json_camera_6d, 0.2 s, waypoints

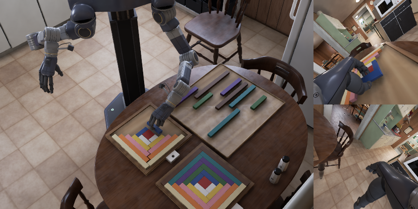R -499 -109 1657, 5 64 76, -28 74 -61, 96, tips 15 -12 123, 21 106 124, 4 106 125, -13 107 122, -28 104 102. L -8 110 1725, -21 80 57, 68 -30 67, 18, tips 15 -30 124, 24 -63 126, 7 -64 125, -10 -43 56, -22 -42 51. Base. Camera 1434, -5 -64 -76
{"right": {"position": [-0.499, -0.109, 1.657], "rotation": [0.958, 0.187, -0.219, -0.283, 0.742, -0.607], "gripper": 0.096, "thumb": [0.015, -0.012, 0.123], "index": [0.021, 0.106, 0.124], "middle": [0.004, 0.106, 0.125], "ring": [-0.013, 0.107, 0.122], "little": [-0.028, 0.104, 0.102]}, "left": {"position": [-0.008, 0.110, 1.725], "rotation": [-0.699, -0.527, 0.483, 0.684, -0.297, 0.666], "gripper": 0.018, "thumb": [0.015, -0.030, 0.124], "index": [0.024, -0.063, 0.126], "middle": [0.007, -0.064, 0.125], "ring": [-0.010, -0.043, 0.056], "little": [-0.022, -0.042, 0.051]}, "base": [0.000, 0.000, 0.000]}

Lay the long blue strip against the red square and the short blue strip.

{"right": {"position": [-0.499, -0.109, 1.657], "rotation": [0.958, 0.187, -0.219, -0.283, 0.743, -0.607], "gripper": 0.096, "thumb": [0.015, -0.012, 0.123], "index": [0.021, 0.106, 0.124], "middle": [0.004, 0.106, 0.125], "ring": [-0.013, 0.107, 0.122], "little": [-0.028, 0.104, 0.102]}, "left": {"position": [-0.009, 0.119, 1.731], "rotation": [-0.699, -0.527, 0.484, 0.685, -0.296, 0.666], "gripper": 0.004, "thumb": [0.017, -0.046, 0.119], "index": [0.022, -0.054, 0.123], "middle": [0.006, -0.057, 0.122], "ring": [-0.011, -0.044, 0.055], "little": [-0.021, -0.041, 0.052]}, "base": [0.000, 0.000, 0.000]}
